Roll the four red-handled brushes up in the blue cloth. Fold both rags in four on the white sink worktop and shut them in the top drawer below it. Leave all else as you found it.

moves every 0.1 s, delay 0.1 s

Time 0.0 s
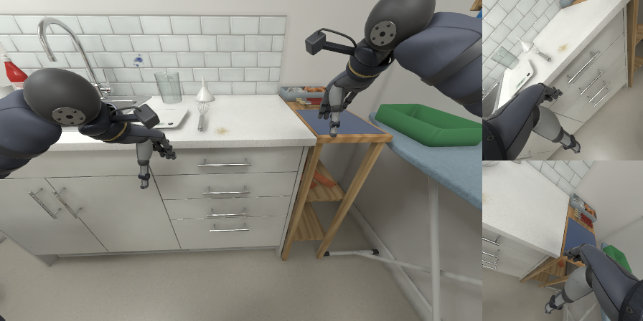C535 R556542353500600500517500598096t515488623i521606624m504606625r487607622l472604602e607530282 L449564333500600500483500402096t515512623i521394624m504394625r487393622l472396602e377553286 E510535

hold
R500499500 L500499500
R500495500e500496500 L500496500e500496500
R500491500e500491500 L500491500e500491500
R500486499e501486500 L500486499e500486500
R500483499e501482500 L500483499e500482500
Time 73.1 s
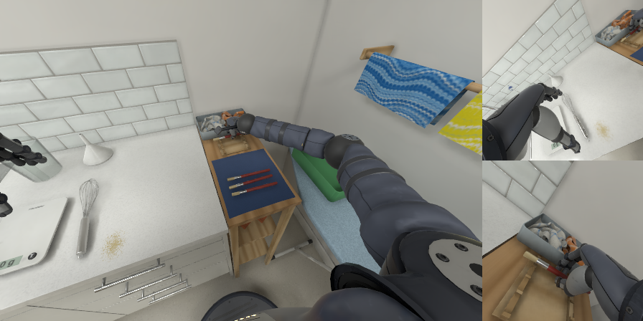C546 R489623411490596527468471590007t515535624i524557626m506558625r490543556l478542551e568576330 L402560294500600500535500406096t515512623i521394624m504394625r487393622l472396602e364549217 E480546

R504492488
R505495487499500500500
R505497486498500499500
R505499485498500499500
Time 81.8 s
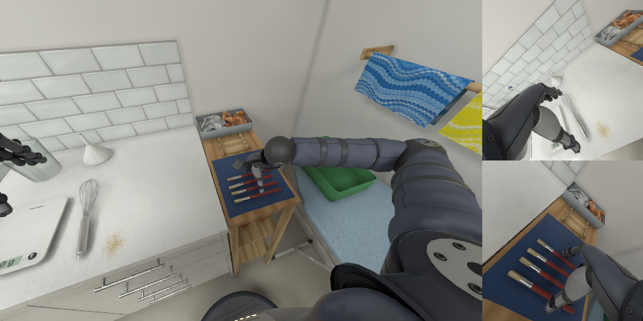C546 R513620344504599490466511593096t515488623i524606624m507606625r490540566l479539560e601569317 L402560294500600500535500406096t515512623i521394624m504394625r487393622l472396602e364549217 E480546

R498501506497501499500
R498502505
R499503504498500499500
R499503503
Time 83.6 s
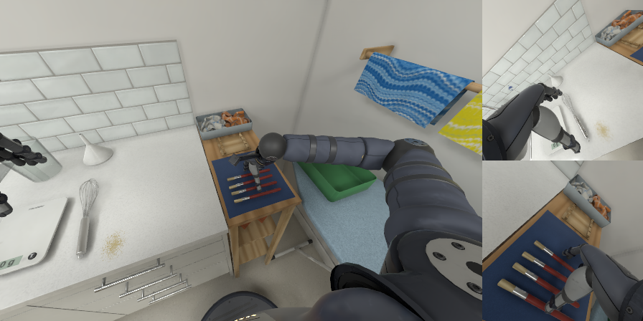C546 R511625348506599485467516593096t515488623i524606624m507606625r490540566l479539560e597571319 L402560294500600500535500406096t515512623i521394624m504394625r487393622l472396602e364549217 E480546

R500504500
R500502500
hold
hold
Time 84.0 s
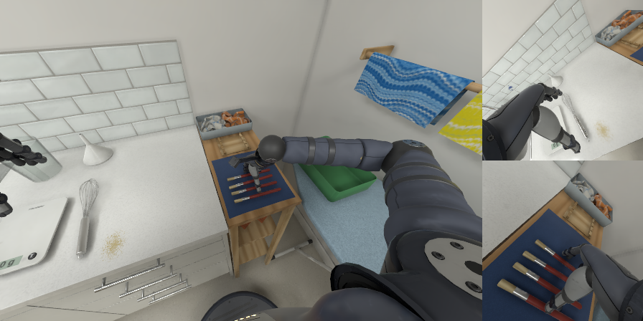C546 R511627348506599485467516593096t515488623i524606624m507606625r490540566l479539560e597571319 L402560294500600500535500406096t515512623i521394624m504394625r487393622l472396602e364549217 E480546

R501500497500500501500
R502500495
R502501494501500501500
R502501495
R502501494501500500500
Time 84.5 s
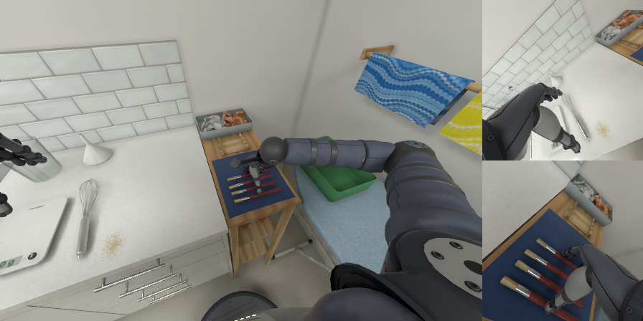C546 R512627347504599486466515593096t515488623i524606624m507606625r490540566l479539560e598571318 L402560294500600500535500406096t515512623i521394624m504394625r487393622l472396602e364549217 E480546

R502500494501500500500
R502501494501500500500
R502501495501500500500e504496499
R503500495501500501500
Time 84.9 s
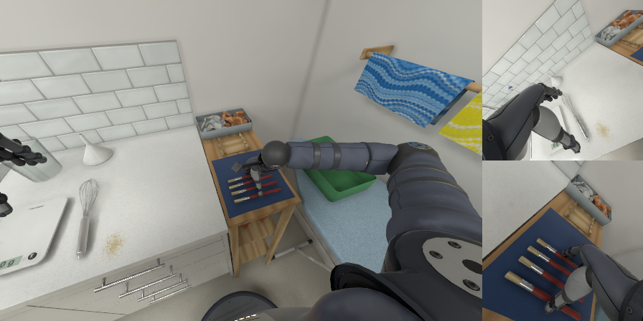C546 R512627344504599488466513593096t515488623i524606624m507606625r490540566l479539560e600572317 L402560294500600500535500406096t515512623i521394624m504394625r487393622l472396602e364549217 E480546

R503500495501500501500
R502501494
R501501494501500500500
hold
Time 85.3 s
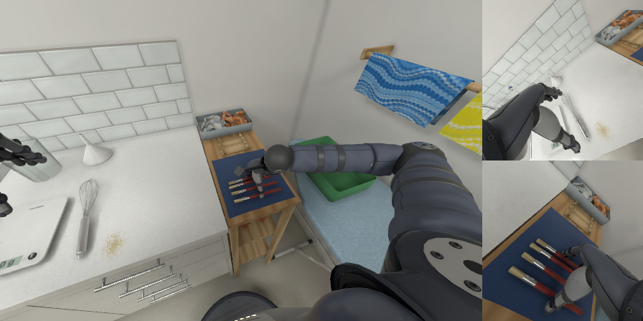C546 R513627342503599489466511593096t515488623i524606624m507606625r490540566l479539560e601571316 L402560294500600500535500406096t515512623i521394624m504394625r487393622l472396602e364549217 E480546

hold
hold
hold
R501500499502500501500
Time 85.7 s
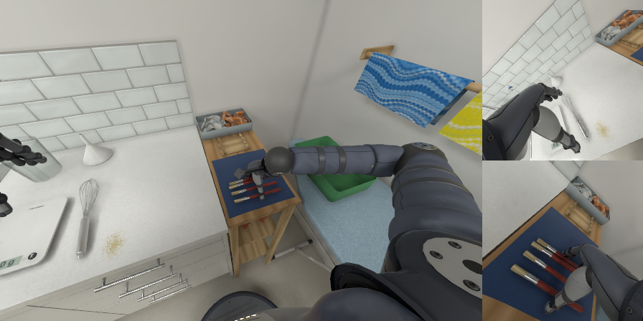C546 R514627341503599490466511594096t515488623i524606624m507606625r490540566l479539560e602571316 L402560294500600500535500406096t515512623i521394624m504394625r487393622l472396602e364549217 E480546

R501501498504500501500
R501502497504500501500
R501502498504499502500
R501502498505499502500
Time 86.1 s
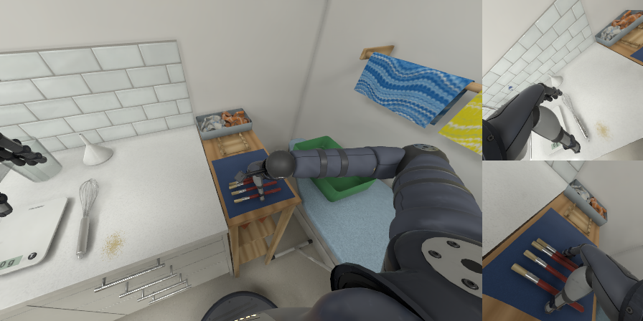C546 R514628341502600494466506594096t515488623i524606624m507606625r490540566l479539560e602571315 L402560294500600500535500406096t515512623i521394624m504394625r487393622l472396602e364549217 E480546

R501501498504500501500
R500500499502500501500
hold
hold
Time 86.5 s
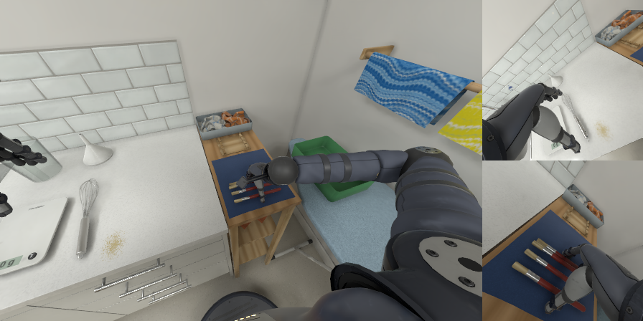C546 R514628340500600499465500594096t515488623i524606624m507606625r490540566l479539560e604572314 L402560294500600500535500406096t515512623i521394624m504394625r487393622l472396602e364549217 E480546

hold
Rt500504501i500495501m500494500
Rt500511501i500488501m500487500
Rt500513501i500487501m500488500
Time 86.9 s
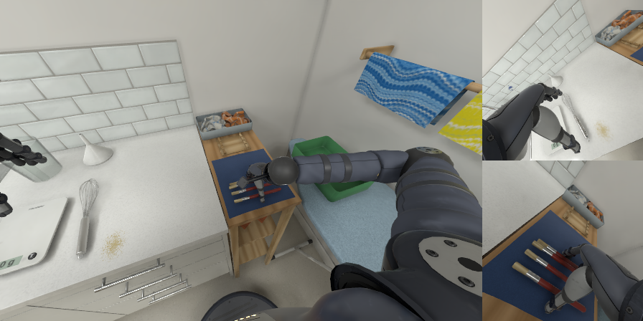C546 R514628340500600499465500594096t515489623i523604625m507605625r490540566l479539560e604572314 L402560294500600500535500406096t515512623i521394624m504394625r487393622l472396602e364549217 E480546

Rt500513500i500488500m500488500
Rt500512500i500489500m500488500
Rt500513500i500489500m500488500
Rt500502500i500499500m500497500
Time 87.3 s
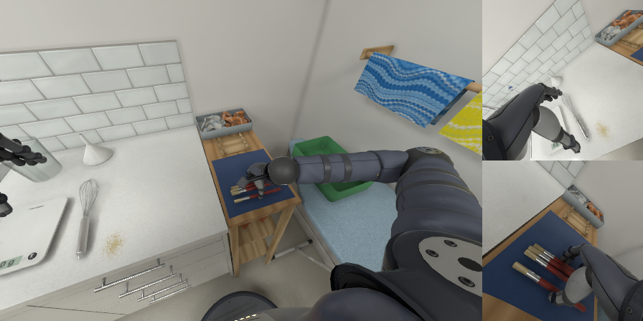C546 R514628341500600499465500594067t515506624i523587626m507588625r490540566l479539560e604572314 L402560294500600500535500406096t515512623i521394624m504394625r487393622l472396602e364549217 E480546

Rt500506500i500499500m500499500r500500499l500500499
Rt500506500i500498500m500498500r500500497l500500497
Rt500503500m500496500r500500501l500501500
Rt500502500i500495500m500495500r500500501l500500501
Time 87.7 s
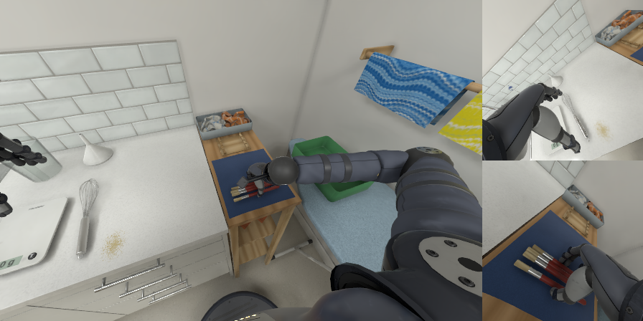C546 R514628341500600499465500594054t515514624i523583626m507582625r490540565l479539559e604572314 L402560294500600500535500406096t515512623i521394624m504394625r487393622l472396602e364549217 E480546

Rt500499500i500500499m499500500
Rt500505500i500498500m500498500r500500499l500500499
Rt500506500i500498500r500500497l501500497
Rt500506499
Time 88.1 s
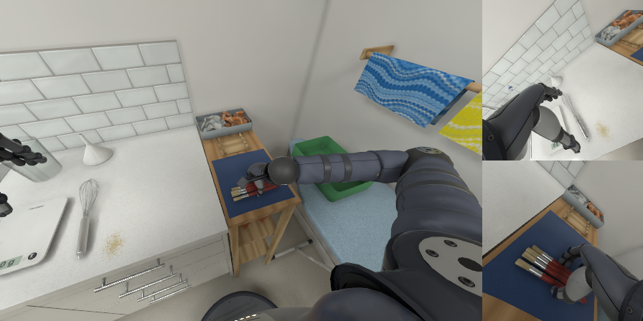C546 R514628340500600499465500594049t515516625i523580625m506579625r490540566l478539559e604572314 L402560294500600500535500406096t515512623i521394624m504394625r487393622l472396602e364549217 E480546

Rt500498500r500500502l500500502
Rt500496500i500498500r500500502l500500502
Rt500496500m500499500r500500502l500500502
Rt500498500
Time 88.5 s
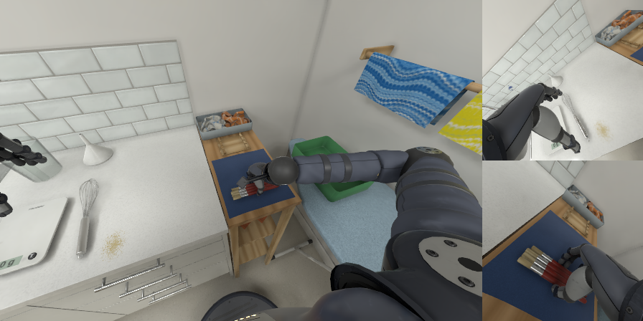C546 R514628341500600499465500594046t515517624i523578625m507578625r490540565l479539559e604572314 L402560294500600500535500406096t515512623i521394624m504394625r487393622l472396602e364549217 E480546

Rt499500500
Rt500501500
hold
hold
hold
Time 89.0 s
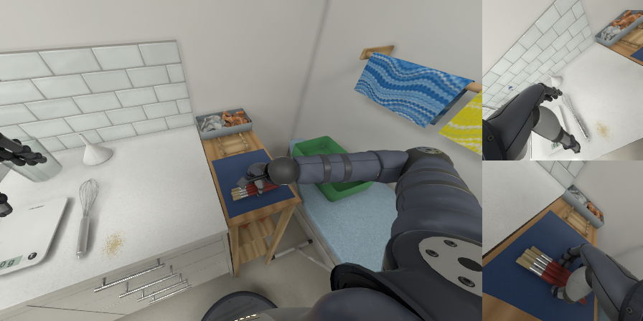C546 R514628340500600499465500594046t515516624i523577625m507577625r490540566l479539559e604572314 L402560294500600500535500406096t515512623i521394624m504394625r487393622l472396602e364549217 E480546

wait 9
Lr500502501
Li501500500m501500500r500525500l501510505
Li502500500m502500500r501555484l504540505
Li502500500r502558458l507562483
Lr502536447l506550456
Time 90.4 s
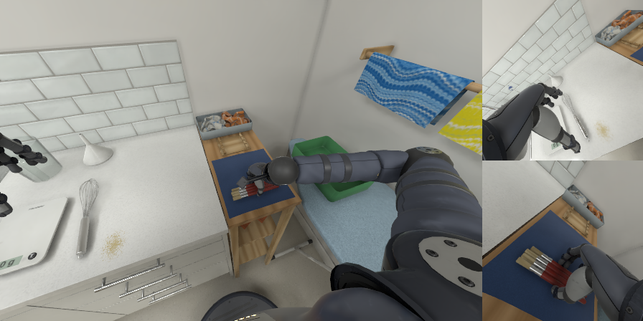C546 R514628340500600499465500594046t515516624i523577625m507577625r490540566l479539559e604572314 L402560294500600500535500406096t515512623i522395624m505394625r488424620l473412609e364549217 E480546

Ll503522457
Lr501501486l500501478
Lr500499497l500499494
Lr500500498l501500498
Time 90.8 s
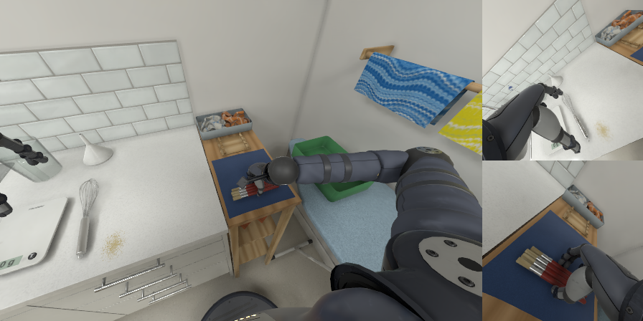C546 R514628341500600499465500594046t515516624i523577625m507577625r490540566l479539559e604572314 L402560294500600500535500406096t515512623i523394624m506394625r490460568l479461563e364549217 E480546

R501497500 Lr500500499l501500498
R501494500
R500489500 Ll500500498
R500487500
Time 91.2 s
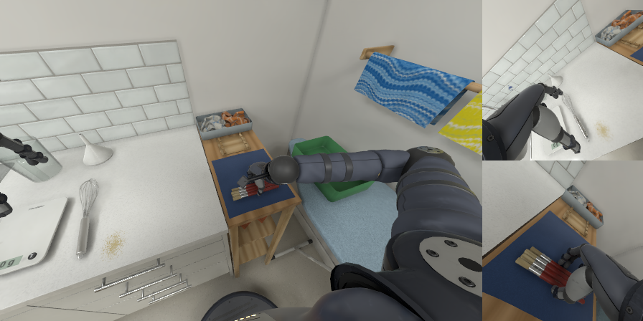C546 R514627340500600499465500594046t515516624i523577625m507577625r490540566l479539559e604571314 L402560294500600500535500406096t515512623i523394624m506394625r490460566l479461561e364549217 E480546

R500491500
hold
hold
R500499500t500501500i500499500m500499500 L502501500t500499500i501502500m500501500
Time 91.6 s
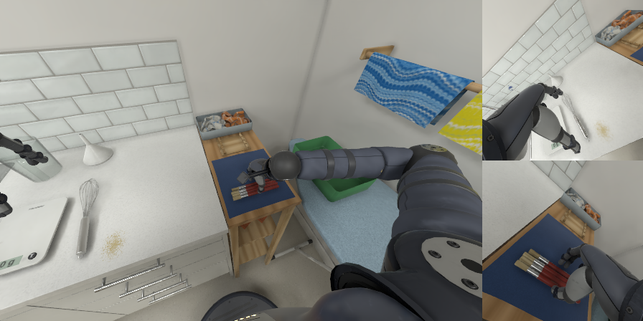C546 R514624340500600499465500594046t515516624i523577625m507577625r490540566l479539559e604570314 L402560294500600500535500406096t515512623i523394624m506394625r490460566l479461560e364549217 E480546

R502498500t500509500i500491500m500491500 L508505502500501500500t500491501i500512501m500509500
R505496499t500512500i500488500m500488500 L516510504500502500500t500488501i500515501m500512500
R507496499t500505500i500496500m500495500 L520512505500502500500t500486501i500513500m500512500
R507496499t501507499i500496499m500497499r500500499l500500499 L522513506500502500500t500489500i500512500m500512500
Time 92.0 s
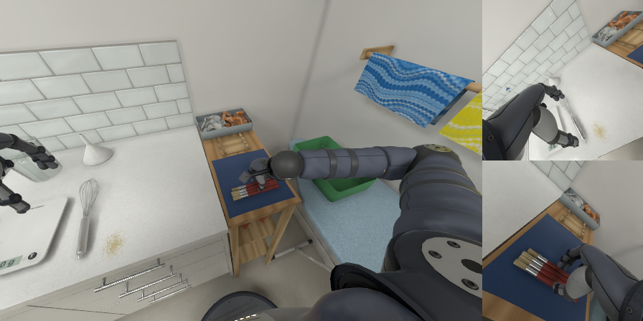C546 R516622340500600500465500594027t515526624i523567626m507568625r490540566l479539559e606569313 L408564296500600500533500405077t515500624i523410625m506406625r490460566l479461560e364550221 E480546

R507496499t500502500i500497500m500497500r500500501l501500500 L522513506500503500500t500491500i500512500m500512500
R507496499t501505499i500496499m500496499r500501500 L523514506500503500500t500489500i500512500m500512500
R508496499t501515496i499492498m499492498r500501498l500501498 L524515506500503500500t500488500i500512500m500512500
R509496499t500502500i500499500m500499500r499500500l499500500 L526516507500503500500t500489500i500512500m500512500
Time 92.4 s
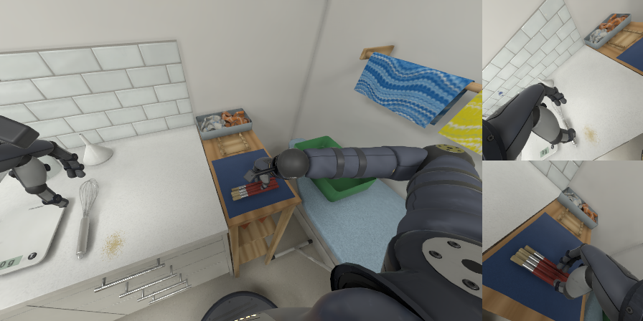C546 R519621340500600499465500594015t516533623i523562624m506563624r490541565l479539559e609568311 L418570298500600500529500404048t515486625i523425625m506421625r490460566l479461560e365551229 E480546

R509497499501498499500t500508498i500496499m500496499r500500499l500500499 L528517507500503500500t500490500i500510500m500512500
R510498499501497499500t499493502i501504501m500503501r500500501l500500501 L529518507500503500500t500490500i500505500m500510500
R511498498500497500500r500500501l501500501 L530519508500503500500t500491500i500503500m500505500
R512498498500497500500 L532519509500504499500t500496500m500503500e511506530
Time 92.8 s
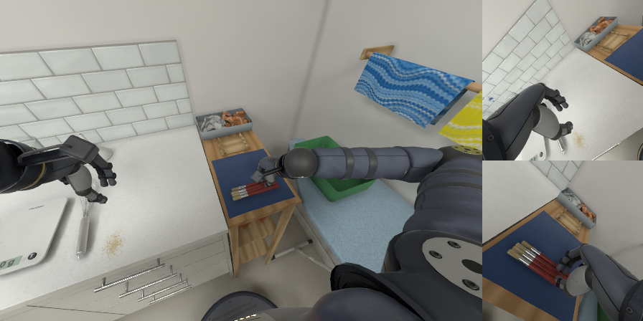C546 R523620339500600500463500593013t515534623i524562624m506562624r490540565l478539559e612566308 L429576301499600500525500403026t515475625i523434625m506433625r490460566l479461560e367553238 E480546

R512499498500496500500t500497501m500501501 L534520509500504499500i500502499e513506531
R512500498500496500500 L535521509500504500500t501491497i500505498m500506498r500500498l500499498
R513500498500496500500 L535522509500504500500t500496499i500502500m500502499r500500499l500499499
R513500498500496500500 L535522509500504500500t500492498i500503500m500503499r500500498l500499498
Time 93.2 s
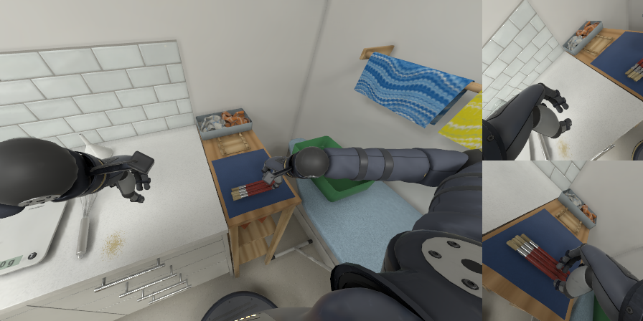C546 R528619338500600501457500590020t515529625i524565625m506564625r490540566l479539559e618562301 L445586306500600499518499402014t516467623i523439624m506438624r490460565l479461559e375558256 E480546

R513500498500496500500 L536522509501504500500t499504501i500497501m501497501r500500501l500500501
R513500497500496500500 L536522509501504500500
R513499497500496500500 L535522509500504500500
R513499498500496500500 L535521509500504500500e526510526
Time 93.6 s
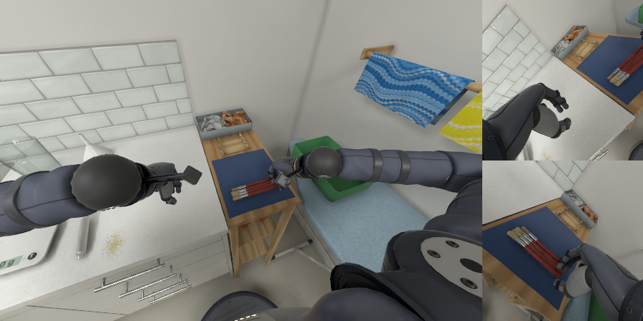C546 R533619338500600501452500588020t515529625i524565625m506564625r490540566l479539559e622560295 L459595309500600500513500401019t515470624i523436625m507436625r490460566l478461560e383562266 E480546

R512500498500496500500 L534520508500503500500e526509524
R512500498500496500500 L532520508500503499500e526511520
R511500498500497500500 L531520507e526511518
R509501499500497500500 L529519506e525511516
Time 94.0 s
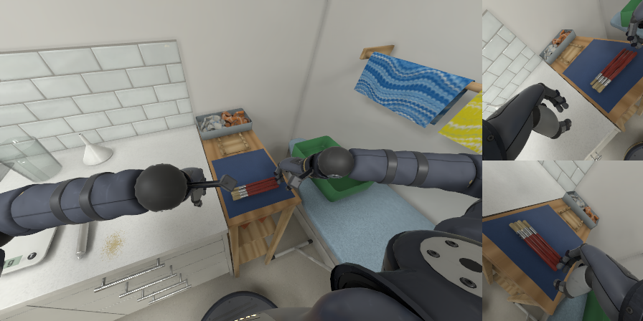C546 R539619337501600501447500585020t515529625i524565625m506564625r490540566l479539559e626556289 L473604313500600499509499400020t515471624i523436625m507435625r490460566l478461560e394566276 E480546

R507503499500497500500 L528517506501500500500
R507504499500497500500 L526516506
R505505499 L524516505
R504505499 L522516505
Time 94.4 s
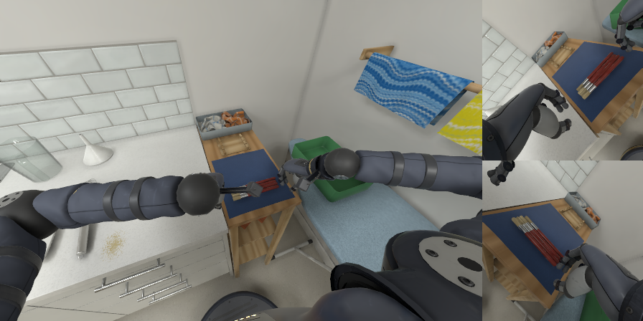C546 R542621336501600501443500582020t515529625i524565625m506564625r490540566l479539559e628554285 L485612316500600500508500400020t515471624i523436625m507435625r490460566l478461560e405572283 E480546

R503505499 L518518504
R502505500 L513519503
R501505500 L510521503
R501505500 L507521502
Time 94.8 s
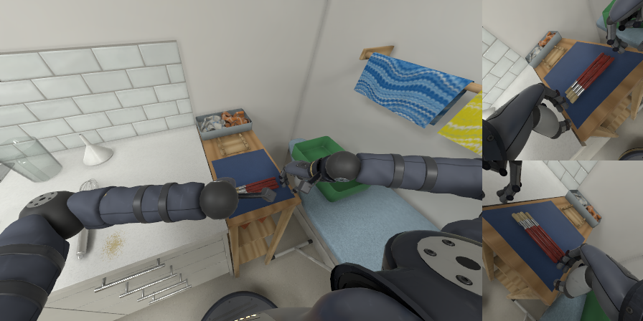C546 R543623336501600501443500582020t515529625i524565625m506564625r490540566l479539559e628554284 L493621318500600500509500400020t515471624i523436625m507435625r490460566l478461560e414578286 E480546

R500504499 L504514501
hold
hold
hold
hold
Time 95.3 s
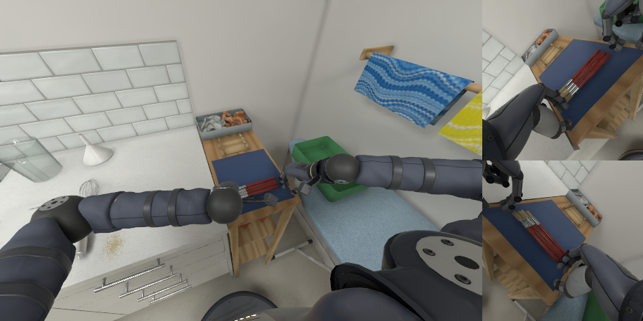C546 R543624336501600501443500582020t515529625i524565625m506564625r490540566l479539559e628554284 L494624318500600500508500400020t515471624i523436625m507435625r490460566l478461560e415580285 E480546

R500503500499500500500 L500502500e499497501
R500506501 L500505500
R500507501 L499507500
R500507500500499500500 L499507500
R500506500 L499507500
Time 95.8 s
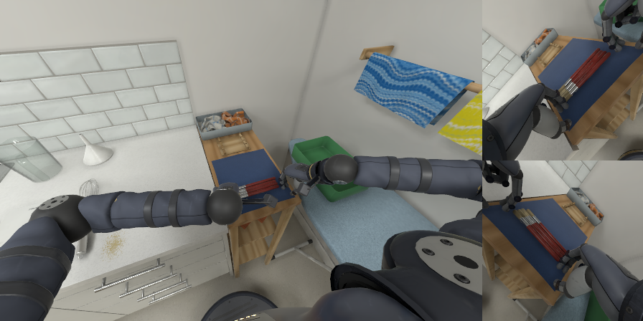C546 R543626336501600500443500582020t515529625i524565625m506564625r490540566l479539559e628555285 L494626318500600500508500400020t515471624i523436625m507435625r490460566l478461560e415580285 E480546

R500506500 L500506500
hold
L500501500
hold
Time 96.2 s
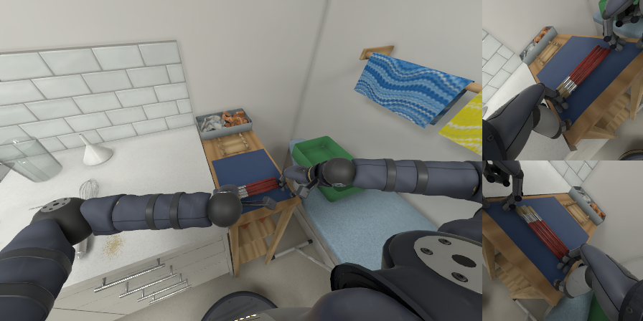C546 R543629336500600500443500582020t515529625i524565625m506564625r490540566l479539559e628555285 L494629318500600500508500400020t515471624i523436625m507435625r490460566l478461560e415581285 E480546

hold
hold
R500501500 L500501500
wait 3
R500501499 L500501499
hold
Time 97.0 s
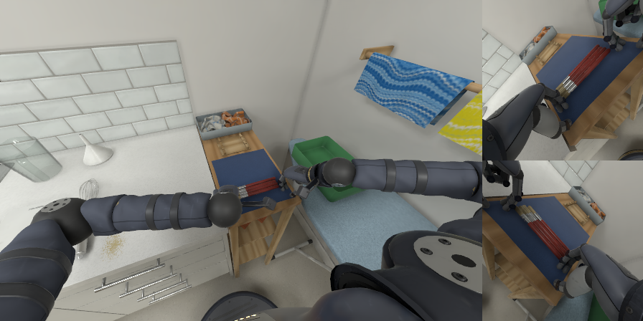C546 R543629336500600500443500582020t515529625i524565625m506564625r490540566l479539559e628555285 L494629318500600500508500400020t515471624i523436625m507435625r490460566l478461560e415581285 E480546

hold
R500501500
L500501500
hold
Lt501500501
hold
Lm499500500
Rm501501500
Rt500506500i500496500m500495500 Lt500494500i500504500m500505500
hold
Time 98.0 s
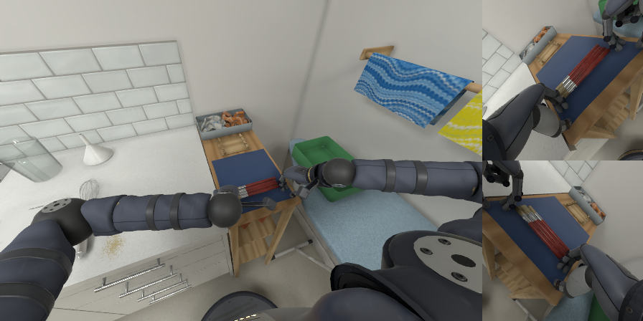C546 R543629336501600500443500582020t515529624i524565625m506564625r490540566l479539559e628555286 L494629318500600500508500400020t515470625i523436625m506435625r490460566l478461560e415581285 E480546

Rt500506500i500496500m500495500 Lt500494500i500505500m500505500
Rt500506500i500496501m500495500 Lt500494500i500505500m500505500
Rt500506500i500496501m500495500 Lt500494499i500505500m500505500
Rt500506500i500494500m500494500 Lt501493499i500505500m500505500
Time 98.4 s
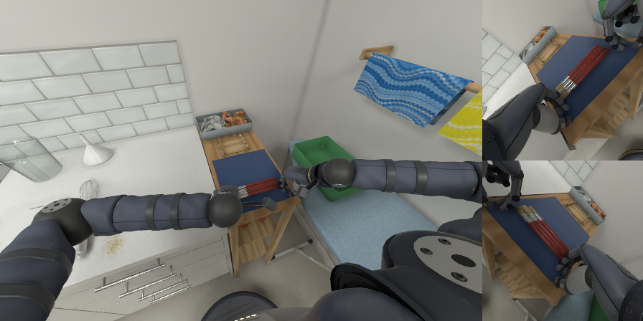C546 R543629336501600500443500582009t515535625i524560626m506559626r490540566l479539559e628555286 L494629318500600500508500400008t514465625i524441625m506442625r490460566l478461560e415581285 E480546

R500502501t500506499i500493499m500494499 L499501501t501494500i500505500m500505500
Rt500507499i500493499m500494499 Li500505500m500505500
R500501500i500494500m500494500 Lt500495500i500506500m500505500
Rt500505500i499495499 Lt500494500i500506499m500506500
